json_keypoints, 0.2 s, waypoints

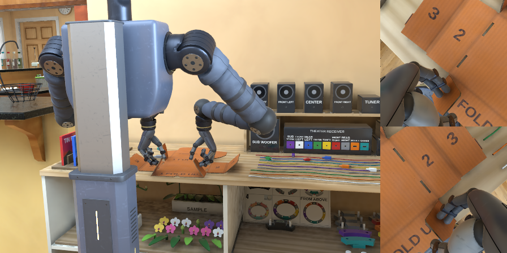R 451 -126 64, -12 57 -82, 31 -76 -57, 33, tips 15 23 124, 24 71 125, 7 71 125, -10 40 66, -21 39 59. L 442 31 65, -5 -58 -82, -22 -79 57, 34, tips 15 -22 124, 23 -71 125, 6 -71 125, -10 -40 66, -22 -39 59. Base. Camera -1089 -504 479, 95 25 -17, 25 -97 -3
{"right": {"points": [465.3, -194.2, 162.1, 443.0, -105.9, 79.5, 459.3, -146.4, 49.0], "thumb": [15.1, 22.9, 124.0], "index": [23.6, 71.3, 125.5], "middle": [6.7, 70.9, 125.4], "ring": [-9.9, 39.9, 66.5], "little": [-21.0, 39.0, 59.4]}, "left": {"points": [447.9, 100.6, 162.7, 436.1, 10.1, 80.2, 447.8, 52.8, 49.3], "thumb": [15.2, -22.0, 124.0], "index": [23.2, -71.0, 125.1], "middle": [6.0, -71.1, 125.0], "ring": [-10.1, -39.9, 66.5], "little": [-21.5, -39.0, 59.3]}, "base": [0.0, 0.0, 0.000]}

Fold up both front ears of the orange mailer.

{"right": {"points": [466.2, -180.6, 133.7, 441.9, -87.5, 57.4, 457.3, -125.6, 24.2], "thumb": [15.2, 22.8, 124.0], "index": [23.5, 71.2, 125.3], "middle": [6.5, 70.6, 124.8], "ring": [-10.0, 39.9, 66.7], "little": [-20.6, 39.0, 59.2]}, "left": {"points": [451.0, 87.7, 134.6, 438.2, -7.6, 58.0, 449.4, 33.0, 24.5], "thumb": [15.3, -22.0, 124.0], "index": [23.2, -70.7, 125.1], "middle": [6.0, -70.6, 125.1], "ring": [-10.1, -40.0, 66.8], "little": [-20.4, -39.1, 59.3]}}
